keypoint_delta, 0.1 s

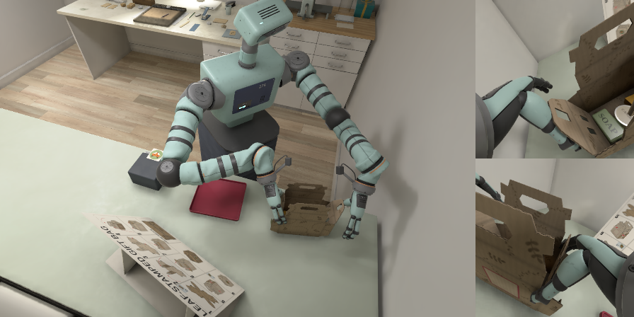R 169 773 438, 48 88 -5, -11 0 -99, 81, tips 13 -12 102, 18 83 105, 3 83 106. L 349 757 395, -29 96 0, 2 0 100, 81, tips 13 18 99, 18 -96 100, 3 -97 101. Base. Camera 872, 2 76 65, 100 -2 0

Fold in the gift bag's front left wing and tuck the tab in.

R500501501498500486501499513t497509502i500487502m500495501 L472508500499501499500501498t500500500i500501501m500500500 B500500500
